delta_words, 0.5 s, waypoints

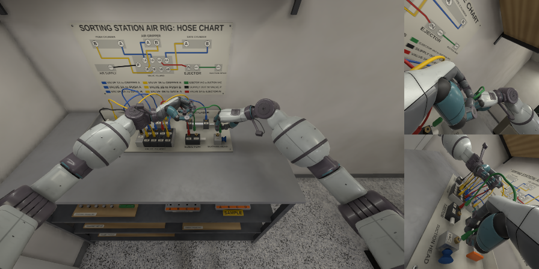R 97 556 610, -24 90 36, -94 -32 16, 0, tips 18 48 152, 36 70 156, 8 61 151. L -34 441 571, 92 20 -33, -37 20 -91, 0, tips 24 -47 133, 28 -65 136, 9 -56 78. Base. Head 0 45. Camera 665, 0 71 71, 100 0 0

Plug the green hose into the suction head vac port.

R left 3 down 7 away 2 tipaway 1 tipleft 3t505520492i496486495m500496498 L right 0 tipaway 0t504478486i505522485m500501500 B500500500
